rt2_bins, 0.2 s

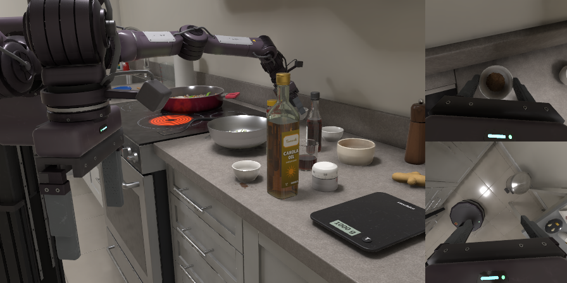R 364 -493 208, 0 0 -100, 0 -100 0, 110. L 623 702 65, 47 17 -87, 33 -94 0, 75. Base. Camera 578 -894 426, -17 94 -29, 99 17 -4

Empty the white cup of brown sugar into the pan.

0 128 128 128 128 128 128 0 118 131 160 128 128 133 105 128 128 128
